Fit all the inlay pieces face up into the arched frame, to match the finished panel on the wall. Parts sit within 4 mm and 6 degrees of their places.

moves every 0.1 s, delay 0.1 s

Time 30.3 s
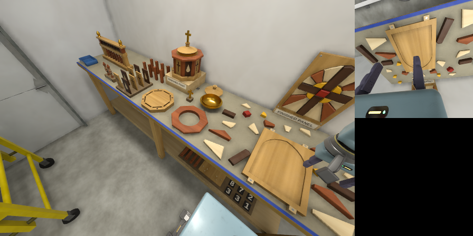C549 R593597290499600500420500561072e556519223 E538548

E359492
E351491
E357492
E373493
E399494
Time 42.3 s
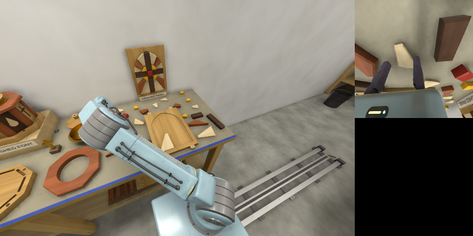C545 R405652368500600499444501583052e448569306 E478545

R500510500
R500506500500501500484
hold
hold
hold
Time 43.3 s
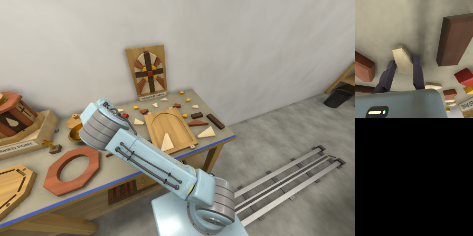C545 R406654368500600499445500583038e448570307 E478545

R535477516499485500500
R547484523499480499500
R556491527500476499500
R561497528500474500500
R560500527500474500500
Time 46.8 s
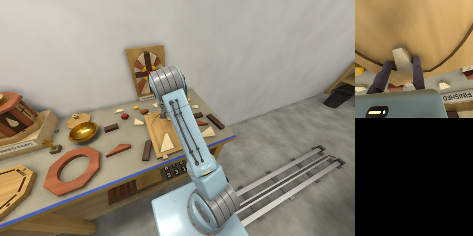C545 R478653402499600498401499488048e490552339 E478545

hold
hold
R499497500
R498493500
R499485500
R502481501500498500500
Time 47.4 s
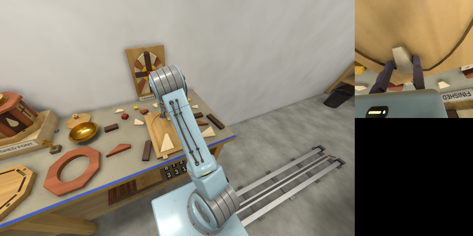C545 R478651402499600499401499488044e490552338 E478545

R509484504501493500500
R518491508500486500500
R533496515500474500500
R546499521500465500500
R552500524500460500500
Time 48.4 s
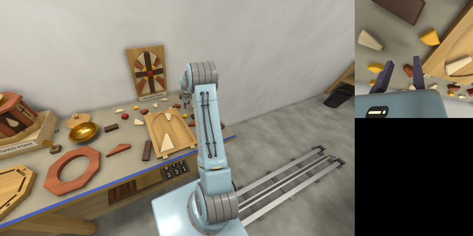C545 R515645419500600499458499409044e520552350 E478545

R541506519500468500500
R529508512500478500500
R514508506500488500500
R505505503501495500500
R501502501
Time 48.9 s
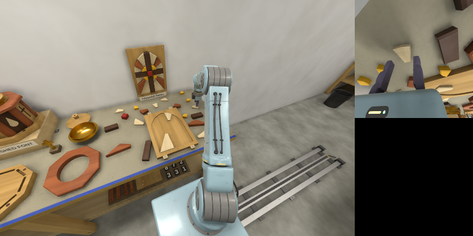C545 R533648428500600499509499400044e534560356 E478545

hold
R500500500
hold
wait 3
R497502500
R494505501
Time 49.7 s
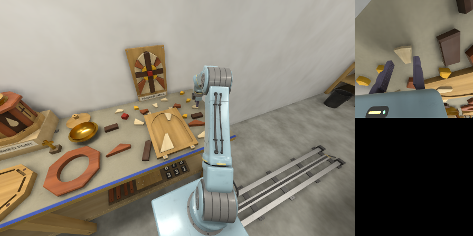C545 R534648428500600499509500400044e533560356 E478545

R493508502
R494510502
R496512500
R498513500
R500509500
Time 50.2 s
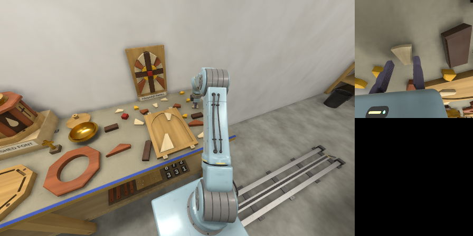C545 R531653429500600499509499400044e532562358 E478545

R500505500500500500483
hold
R500501500
hold
hold
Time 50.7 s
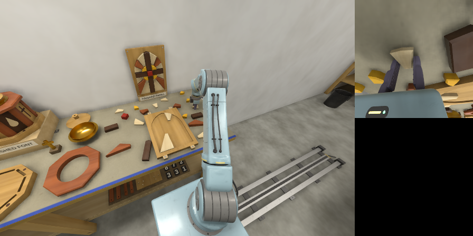C545 R531656429500600499509499400030e532563359 E478545

R500496500
R499491498
R493482492500497500500
R485475484500493500500
R475476472500488500500
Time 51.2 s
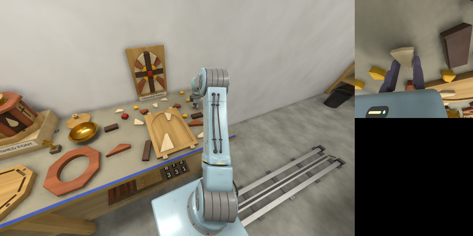C545 R529652427500600499511499401030e532560357 E478545

R466483462499483500500
R460492456499480500500
R457498453500479500500
R459501453500480500500
R463503458500482500500
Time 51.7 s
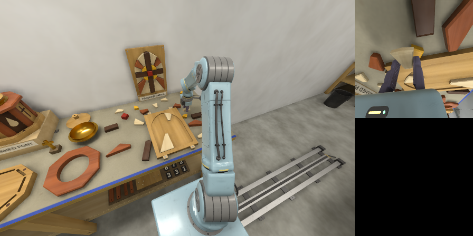C545 R511644406500600499542499409030e526545343 E478545

R471506468499486500500
R482507480499491500500
R490506489
R497503496500499501500
hold
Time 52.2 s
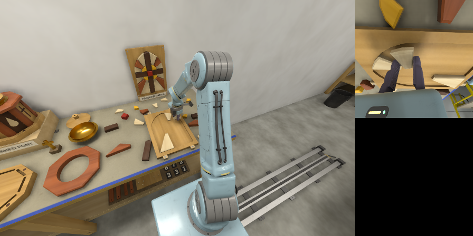C545 R498647391500600499561499421030e521540336 E478545

R500501501
hold
hold
hold
hold
hold
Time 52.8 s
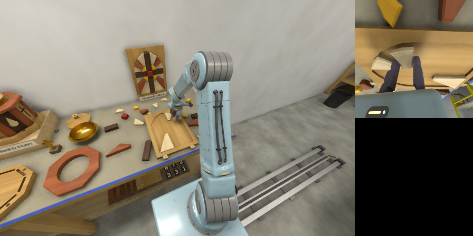C545 R498647391500600499561499421030e521541337 E478545

R500502499500499500500
R499504498
R499506498501499500500
R499507499
R500508500
R500508500
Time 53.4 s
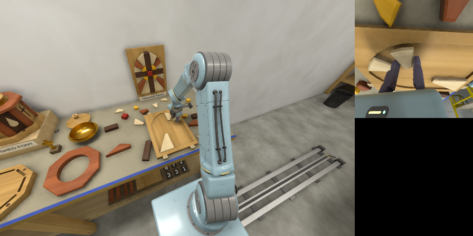C545 R497649390500600500562500422030e521541337 E478545

R500506500
R501504500
R502502501
R502501501500500500507
hold
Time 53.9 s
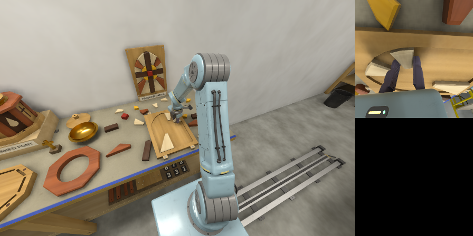C545 R498652390500600500562500422030e521543339 E478545

hold
hold
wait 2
R500497499
R501492499
R501486499
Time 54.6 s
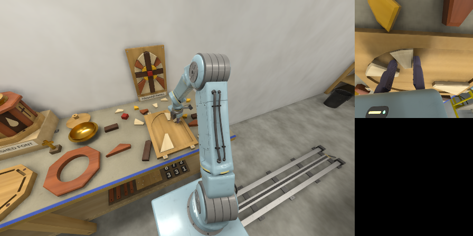C545 R498652390500600500562500422037e521542338 E478545

R501482502500502500508
R501484511500507500500
R502491524499514500500
R503497541499524500500
R505500554500532500500
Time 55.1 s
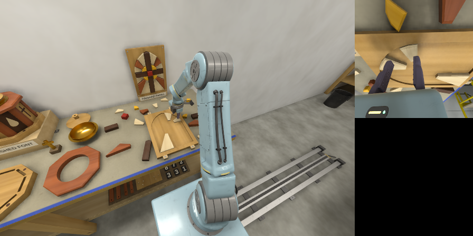C545 R499645398500600499549499413045e521544341 E478545

R505501561500536500500
R506503560500536499500
R504505547500528499500
R502506531500519500500
R502505516501510500500
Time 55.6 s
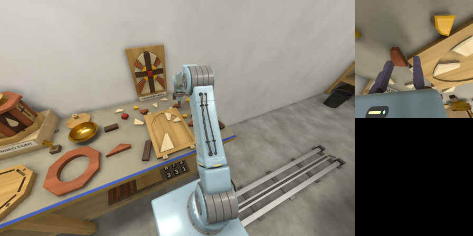C545 R501646426500600498492498400045e516561356 E478545

R501504506
hold
hold
hold
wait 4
R498502501
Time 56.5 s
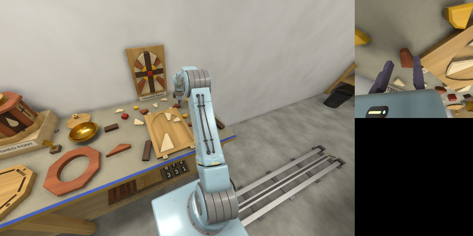C545 R501647429500600499487499401045e515562357 E478545

R496503503
R495505503
R495507502
R497510502
R499510501
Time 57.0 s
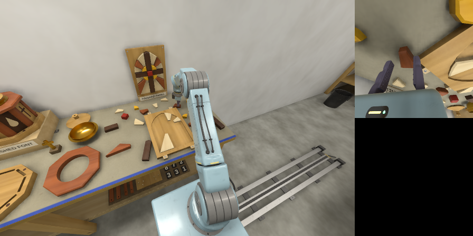C545 R499651430500600499487499401045e514565359 E478545

R501507500
R500504500500500500482
R500502500
hold
hold
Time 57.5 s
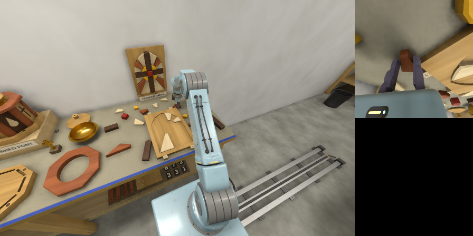C545 R499653430500600499487499401030e514566359 E478545

R500499500
R500496500500500500496
R500491500
R500482499500503500500
R499475496500507500500
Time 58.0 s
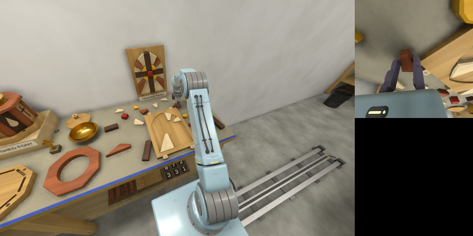C545 R499650430500600499486499401030e514565359 E478545

R496476490500516500500e491484486
R493483484500527500500
R490491478500537500500
R489497474499543500500
R488500472499546500500
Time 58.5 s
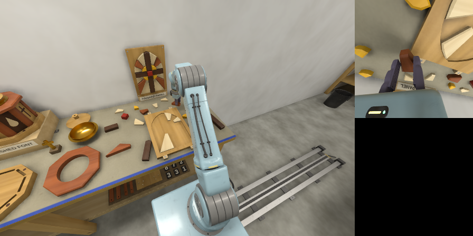C545 R496641422500600499442499419030e509556351 E478545

R488500472500548499500
R488500472500548499500
R488500472500547500500
R489502474500544500500
R490503475500542500500
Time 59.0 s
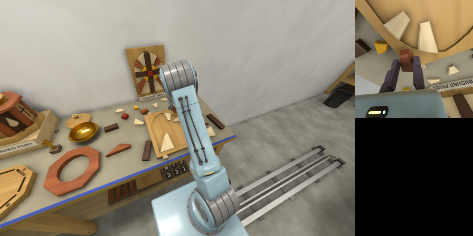C545 R489641405500600499400500503030e496547337 E478545

R492506481500532500500
R495507488500521500500e486501492
R498506494499511500500
R499504498
hold
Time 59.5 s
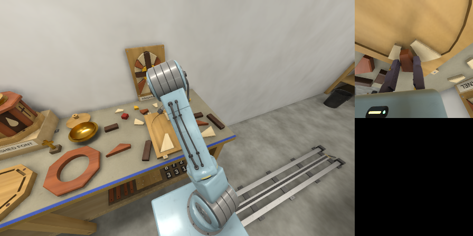C545 R487644399500600499407500538030e491547332 E478545

R499500500500500500500
hold
R500500500
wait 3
R500502500
R500504500500501500500
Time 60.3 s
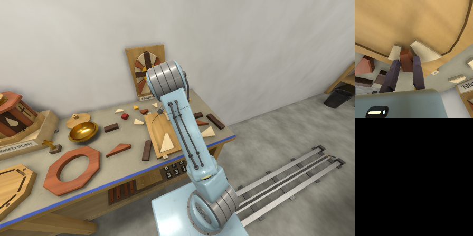C545 R487644399500600499407500538030e491547333 E478545

R500505499
R500505499
R499506500
R500506500
R500506500
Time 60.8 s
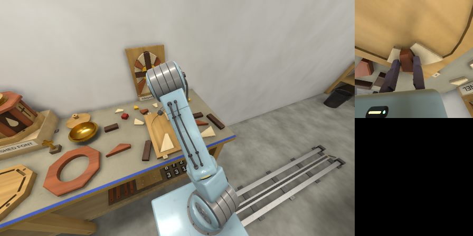C545 R487647399500600499408500539030e490548334 E478545

R500505500
R500504501
R501503501
R500502501
R500501501500499500510
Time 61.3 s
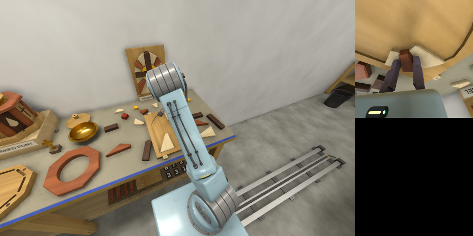C545 R487649399500600499408500539030e490549335 E478545

R500500501500499500507
hold
hold
hold
hold
R499498500
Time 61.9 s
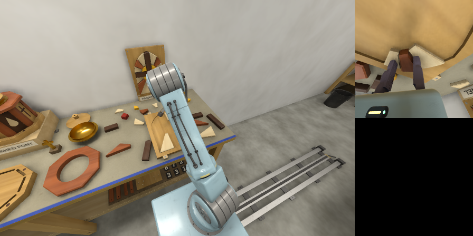C545 R487650399500600499407500538037e490549335 E478545

R497494502500499500500
R492490507500495500500
R486488514500489500508
R475491524500481500500
R466496532500474500500
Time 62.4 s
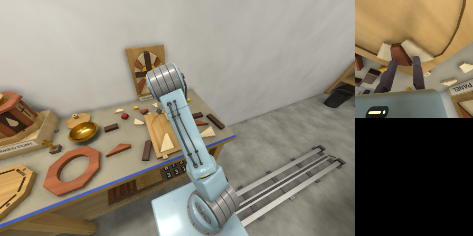C545 R482645404500600499404500526040e489550335 E478545

R461500537500470500500
R459500539500468501500
R462502535501471501500
R468503531501475500500
R472504526500478500500
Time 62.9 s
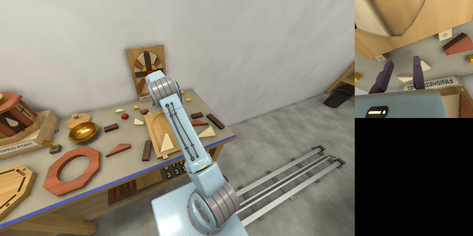C545 R461645423500600499404500472045e486566349 E478545

R478508521500483501500
R486508513501489501500
R493506506501495500500
R498503502500499500500
R500501501
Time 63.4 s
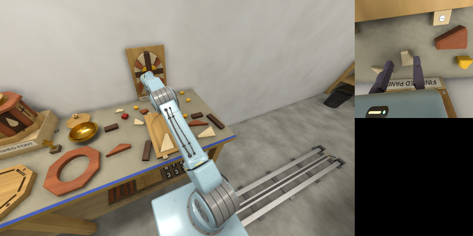C545 R453648431500600499413500451045e483582357 E478545

hold
hold
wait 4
R499502502
R499505505
R499509506
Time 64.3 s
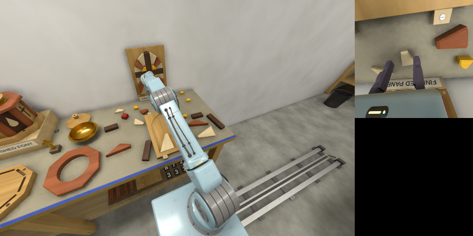C545 R453648431500600499413499451045e483583358 E478545

R499510505
R499512503
R499512501
R499509500
R500505500500500500483
